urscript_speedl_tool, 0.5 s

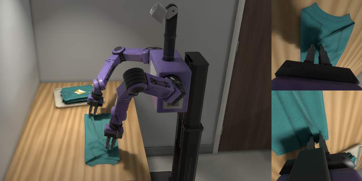R -249 1041 1697, -24 97 -3, -96 -25 -11, 19. L -114 1035 1359, -24 97 -3, -96 -25 -10, 18. Base. Camera 1069, 1 46 89, 100 -3 0

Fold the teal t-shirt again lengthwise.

speedl(in_tool([0.000, -0.055, -0.014, 0.29, 0.00, 0.00]), a=5) # right
rq_move(203) # right
speedl(in_tool([-0.002, -0.055, -0.014, 0.27, -0.01, 0.00]), a=5) # left
rq_move(205) # left
set_base([0.000, 0.000, 0.000])
